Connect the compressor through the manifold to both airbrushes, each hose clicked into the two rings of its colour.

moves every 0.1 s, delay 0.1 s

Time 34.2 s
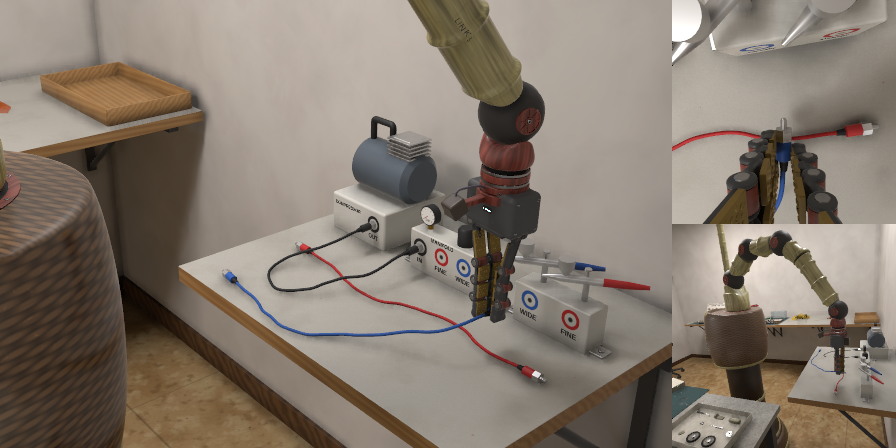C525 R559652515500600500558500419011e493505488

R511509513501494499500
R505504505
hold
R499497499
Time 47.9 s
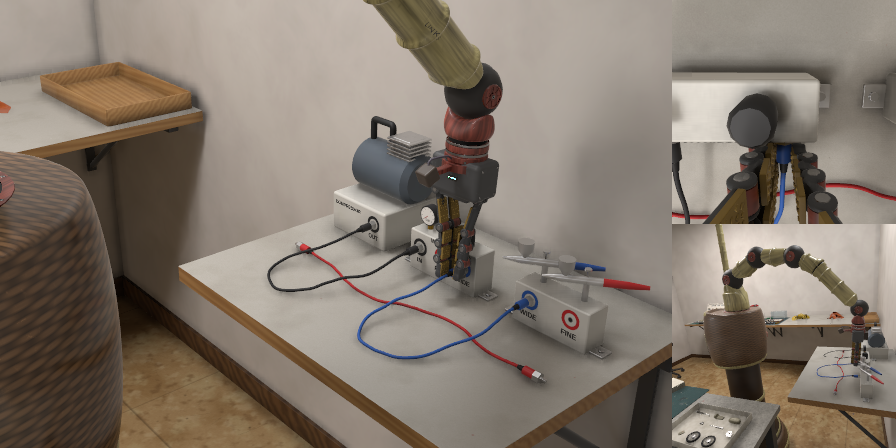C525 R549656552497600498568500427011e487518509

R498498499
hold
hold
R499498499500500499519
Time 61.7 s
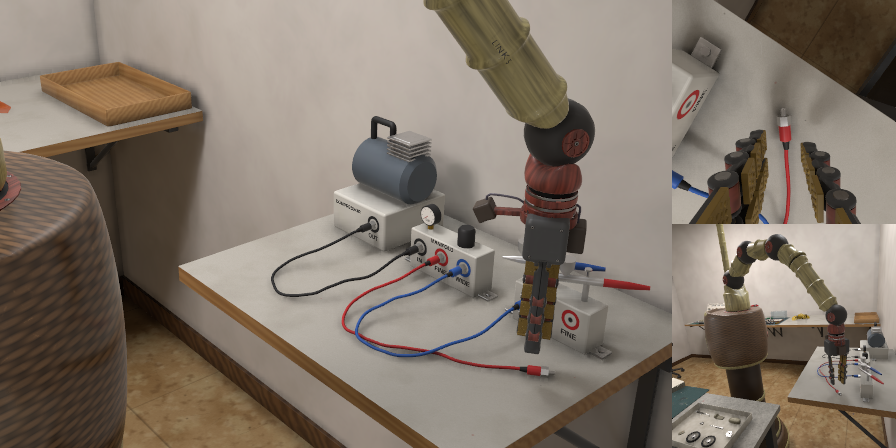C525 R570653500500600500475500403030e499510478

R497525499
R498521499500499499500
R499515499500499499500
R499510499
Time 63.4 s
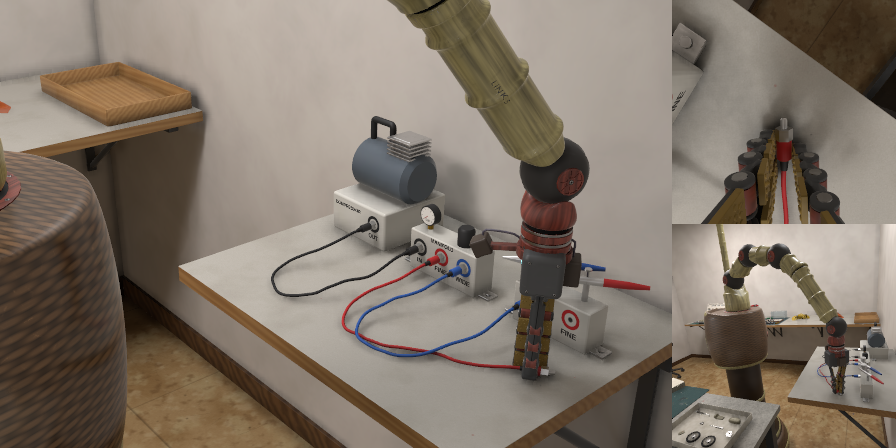C525 R570665500500600500479500402012e501519479

R498491499
R499484500500499499500
R499479500500491499500
R499480500500481500500
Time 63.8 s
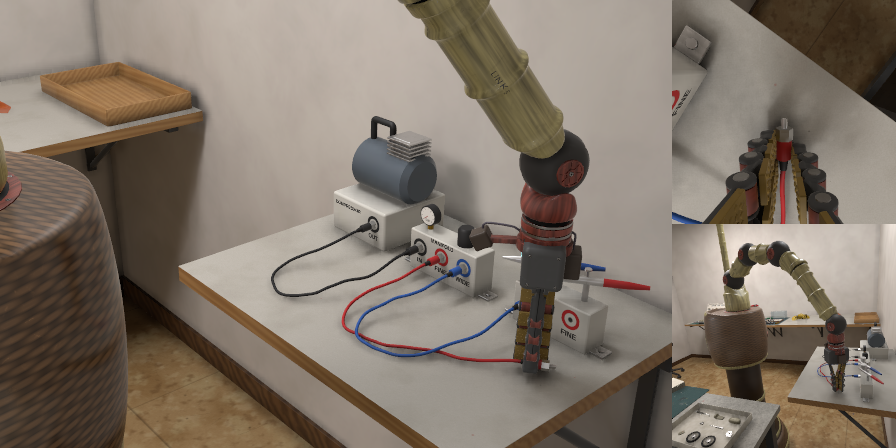C525 R570662500500600500480500402011e500517479

R500481501500476501500
R500483502500474501500
R501484504500474500500
R501486505500474500500
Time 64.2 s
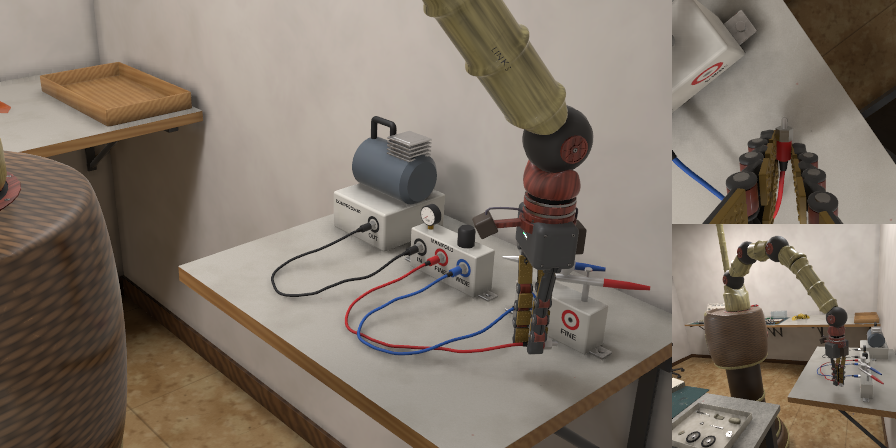C525 R570655501500600500511500401011e499511479

R503490508500474500500
R505495510500473500500
R507501510500473500500
R508505509501475500500
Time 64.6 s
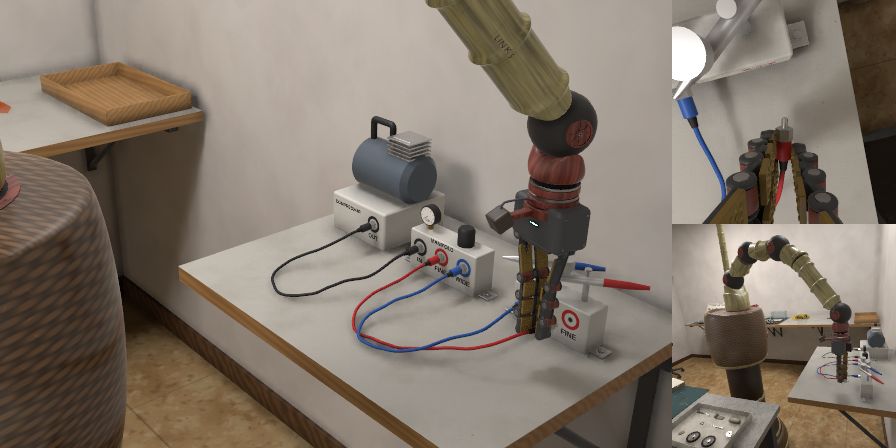C525 R572652504500600499552500415011e499511480

R509507508501484499500
R507508506501493499500
R504504504500498499500
hold
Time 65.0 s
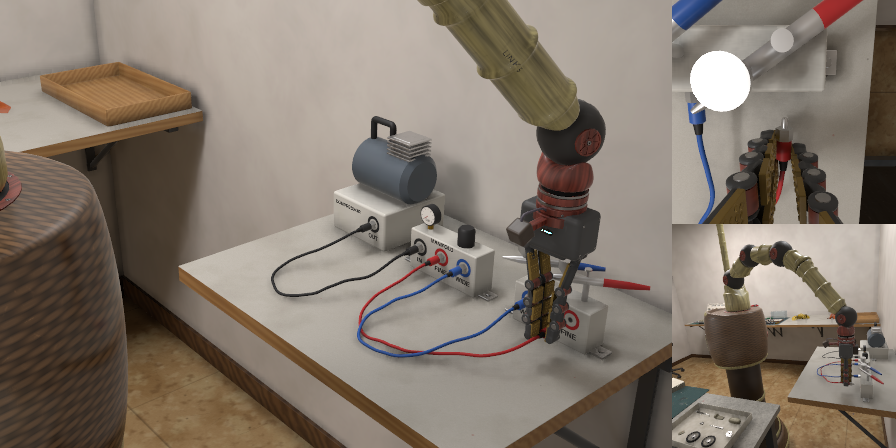C525 R576656508500600500568500427011e500517482

hold
hold
hold
hold
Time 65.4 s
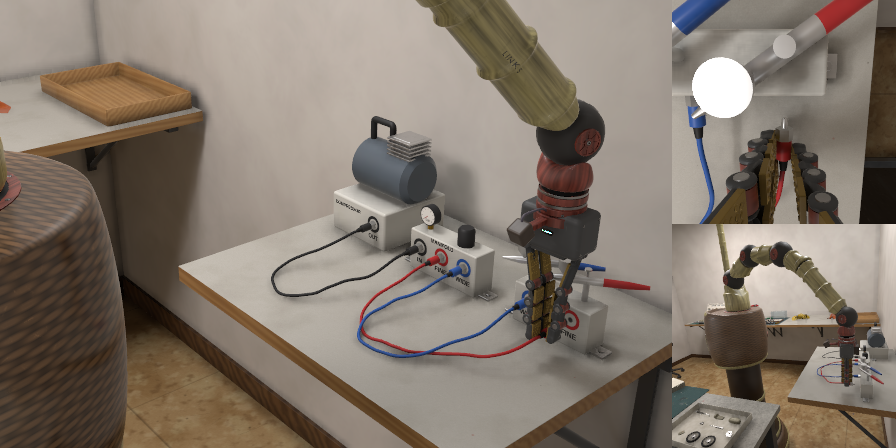C525 R576656508500600500568500427011e500517482

R504498503500497500500
R509498507500495500500
R509498509
R508498508
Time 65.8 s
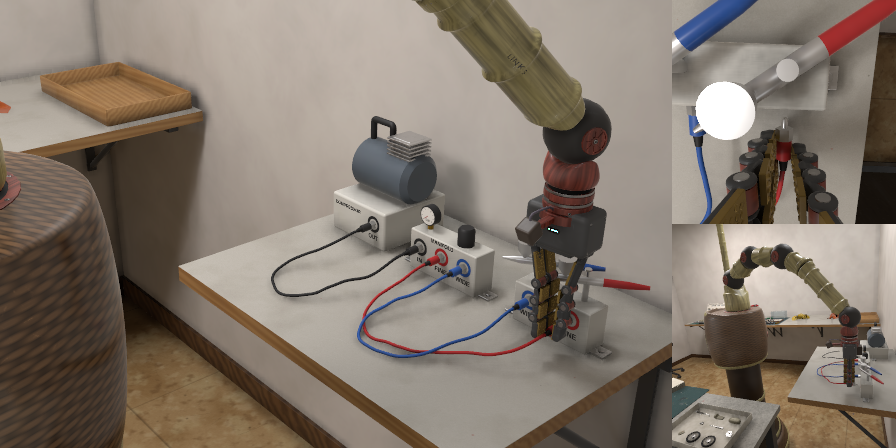C525 R579656510500600500571500430011e501520483

R507496507
R507495506
R511494509
R514492511
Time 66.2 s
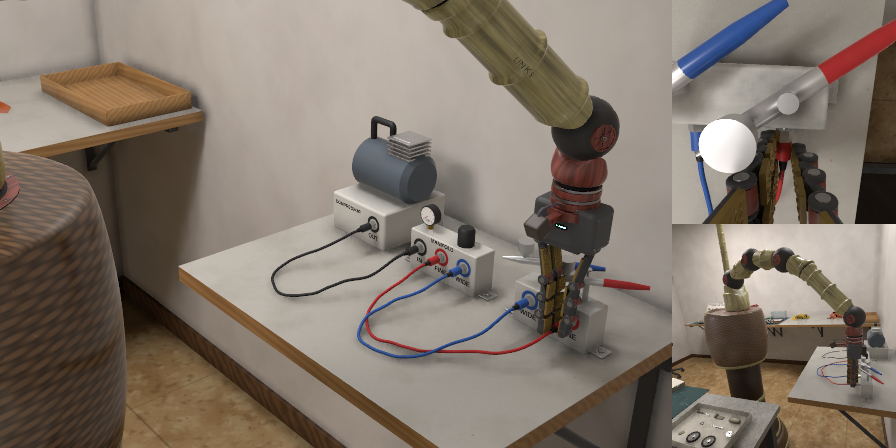C525 R581656512499600499571500430011e502524484

R518490514
R521489517
R518489515
R516490513
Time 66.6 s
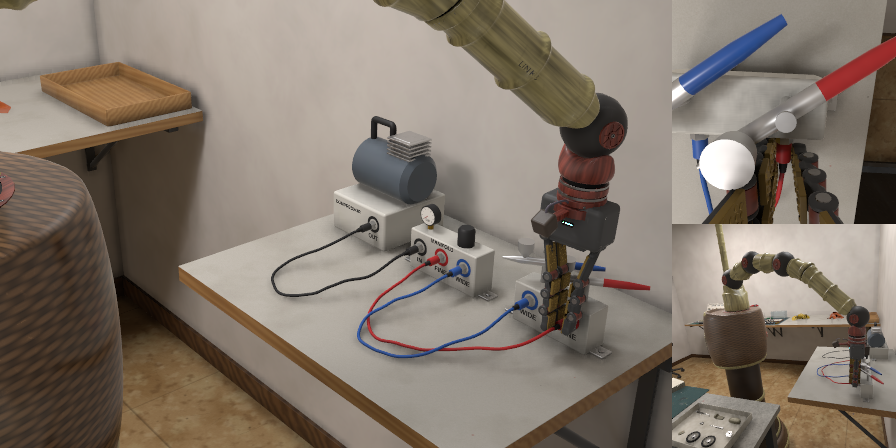C525 R582656513498600499572501430012e503529485

R511491509
R506494504
R501496501
R498497498
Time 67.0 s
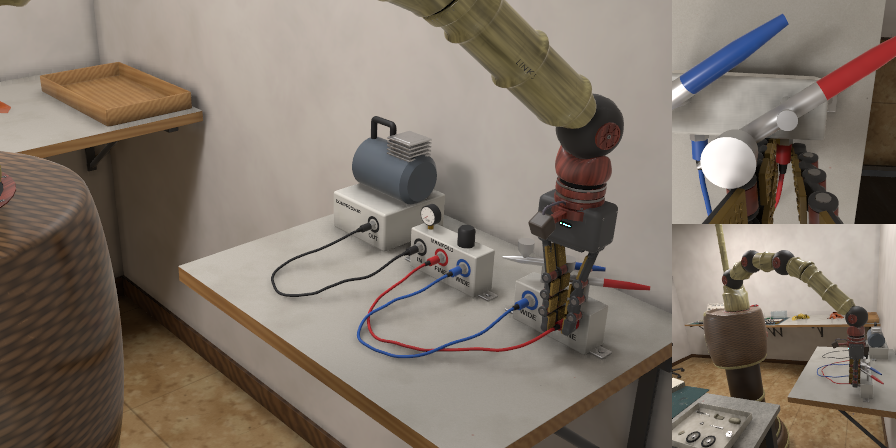C525 R582656513499600500571500430012e502527485

R497498498
hold
R497498499
hold
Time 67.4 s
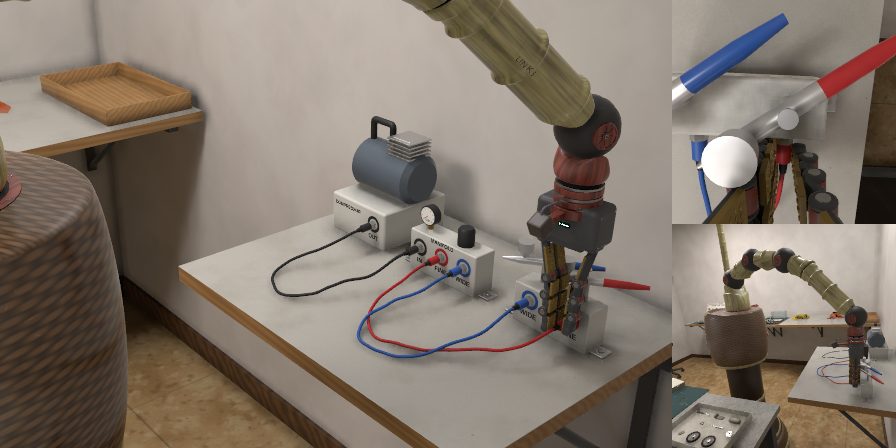C525 R582656513500600500571500430012e502524485

hold
hold
R497498498500500500518
hold
hold
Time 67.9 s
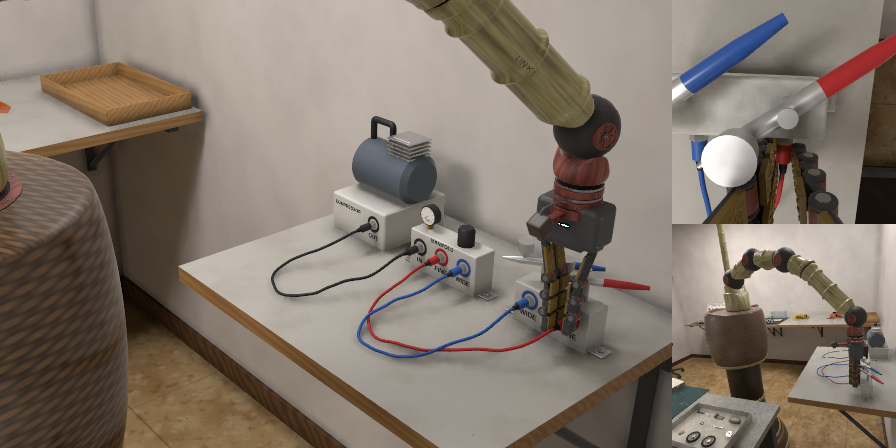C525 R582656513500600500571500430011e502523485

hold
hold
hold
hold
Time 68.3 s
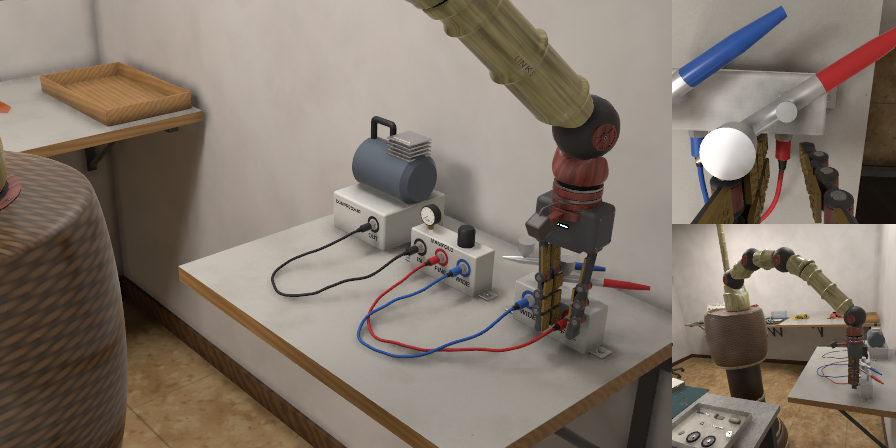C525 R582656513500600500571500430030e502523484

hold
R498491499
R496480498
R494467495
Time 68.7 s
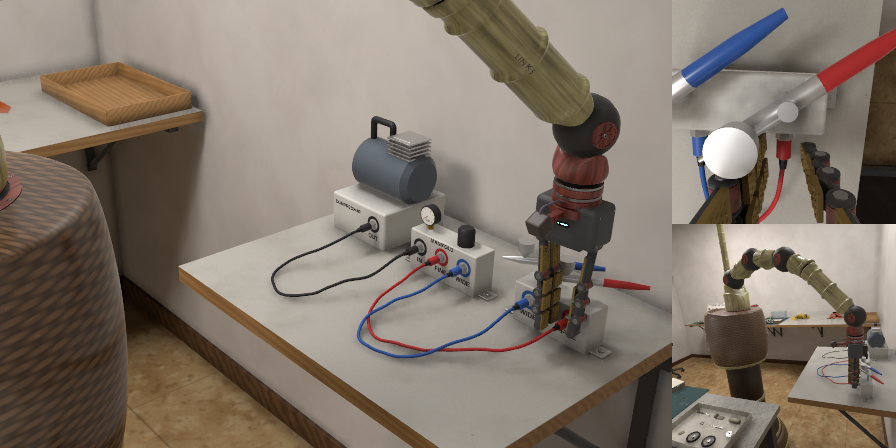C525 R582655513500600500571500430030e502523484

R490458492
R486452488
R480449484
R478450482
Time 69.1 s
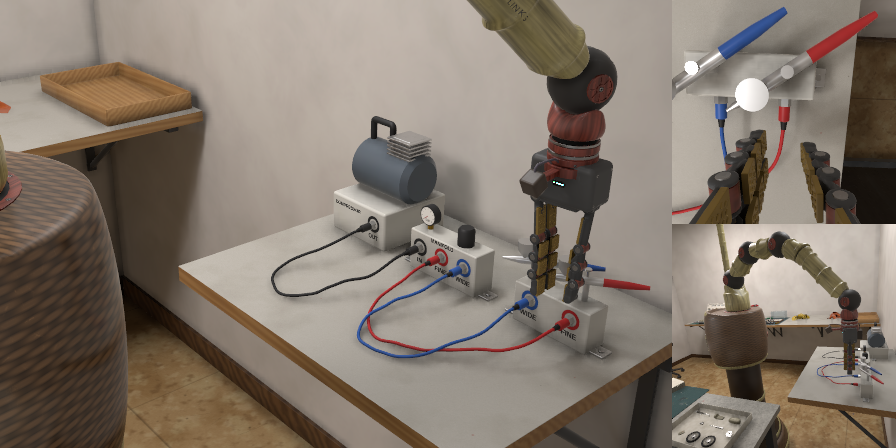C525 R577637509501600500571499430030e498507482

R479456483500500501500
R483465486
R487475489
R492484493
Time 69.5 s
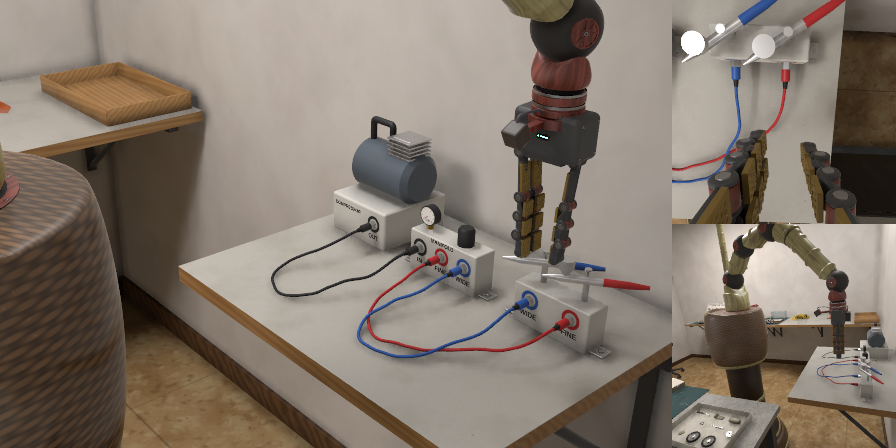C525 R570621503501600500571500430030e491488477

R496492497
hold
hold
hold
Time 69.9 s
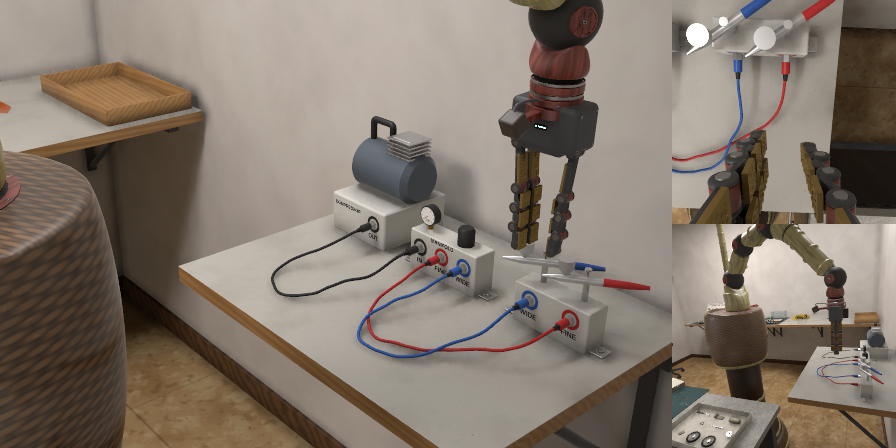C525 R569619501500600500571500430030e489485476

R498497499
hold
R498496499
hold
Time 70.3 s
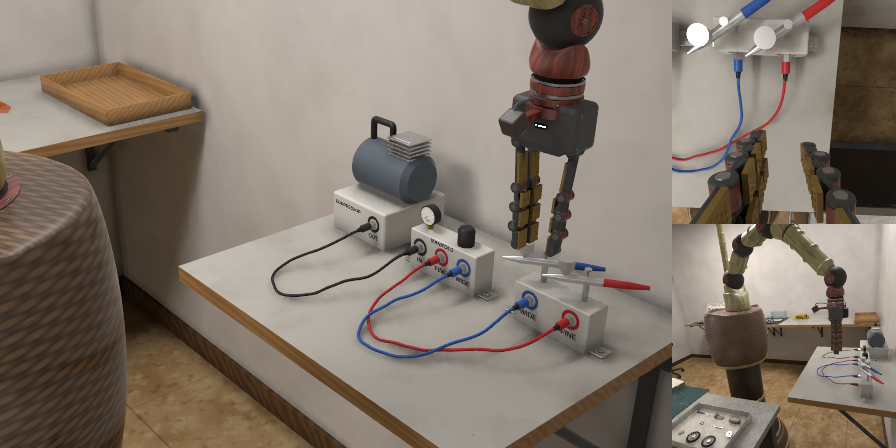C525 R568618501500600500571500430030e489484476

R498497499
hold
hold
hold
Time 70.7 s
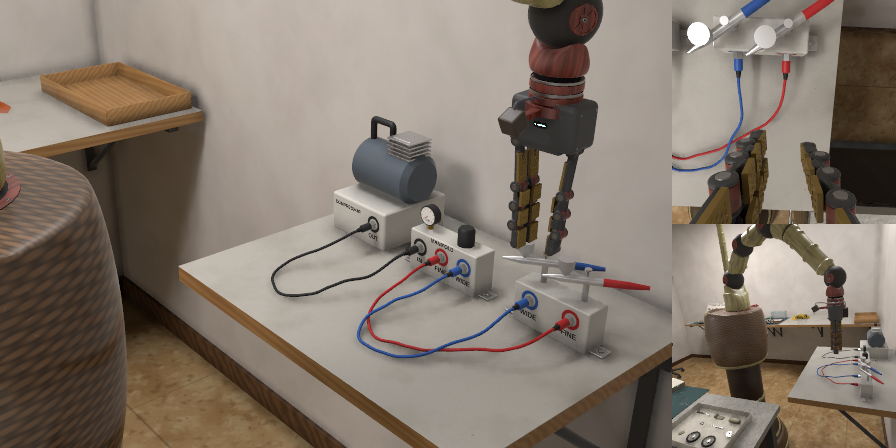C525 R568618501500600500571500430030e489484476

hold
hold
hold
hold
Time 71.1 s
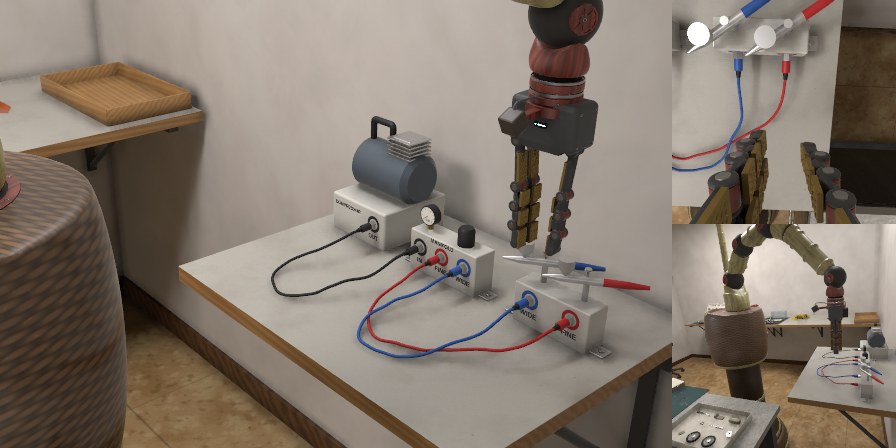C525 R568618501500600500571500430030e489484476

done
